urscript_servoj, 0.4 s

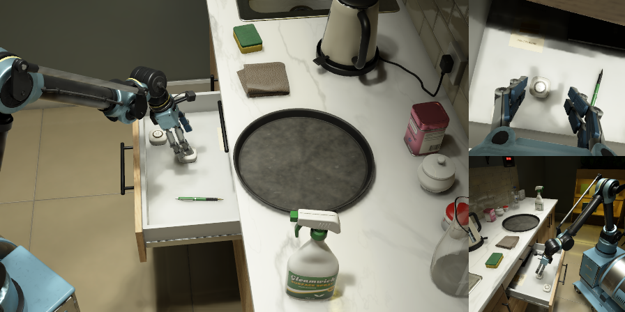R joints -92 28 134 -16 77 50, 302 712 713, 25 23 -94, 68 -73 0, 84. Camera 1281 -304 2198, -41 53 -74, 78 62 1
servoj([-1.5990, 0.4932, 2.3353, -0.2793, 1.3463, 0.8748])
rq_move(77)

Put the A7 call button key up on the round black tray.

servoj([-1.6102, 0.5569, 2.3864, -0.2818, 1.3495, 0.8858])
